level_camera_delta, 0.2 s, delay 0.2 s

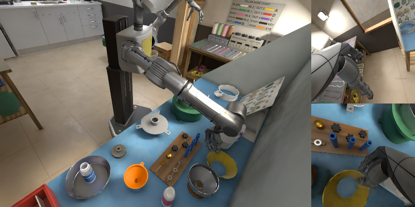R 329 613 403, 18 87 -46, -31 49 81, 21, tips 15 32 135, 26 69 136, 6 69 135, -11 44 71. L 376 267 1537, 0 100 0, -96 0 29, 104, tips 9 10 133, 25 -112 135, 7 -113 135, -11 -113 131. Base. Camera 1464, 4 65 76, 100 -7 0

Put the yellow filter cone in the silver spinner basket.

R500519500500500500499t500500500m500500500r500500500 L500500500500500500500 B500500500
